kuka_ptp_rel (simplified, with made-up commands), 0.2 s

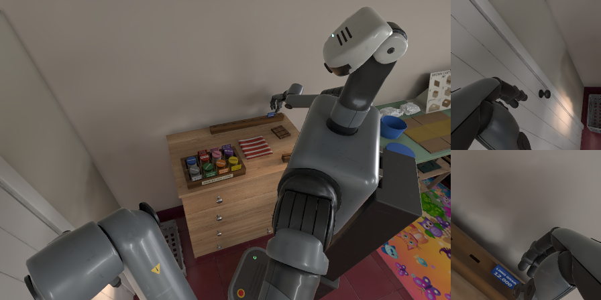R joints -36 62 9 88 37 -30 46, 340 -711 96, 5 -4 -100, 75 -66 6, 19, tips 17 29 123, 25 64 125, 6 64 124, -13 40 67. L joints -11 60 49 133 76 -101 17, 397 457 457, 0 0 -100, -100 0 0, 96, tips 17 13 122, 29 -106 123, 6 -107 125, -18 -107 121. Torso joints 927. Base. Camera 116 473 920, 30 -63 -72, -89 -45 2

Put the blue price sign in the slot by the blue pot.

R: PTP_REL {A1 2.64, A2 -0.75, A3 -1.99, A4 -1.69, A5 -0.87, A6 0.32, A7 -0.40}
R: GRIP(24.7)
L: PTP_REL {A1 -0.04, A2 -0.08, A3 0.14, A4 0.11, A5 0.04, A6 -0.08, A7 0.00}
